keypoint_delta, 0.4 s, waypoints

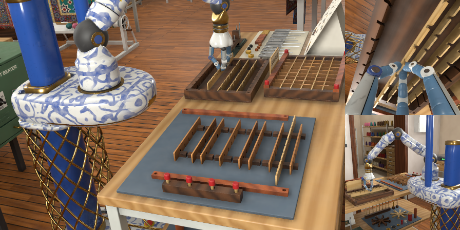R 128 605 1633, -3 100 2, 92 4 -39, 0, tips 0 -11 146, 6 4 145, -5 4 145. Base. Camera 671, -5 44 90, 99 12 0

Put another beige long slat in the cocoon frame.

R496501502495501500506501495t500516491i482489487m518488486
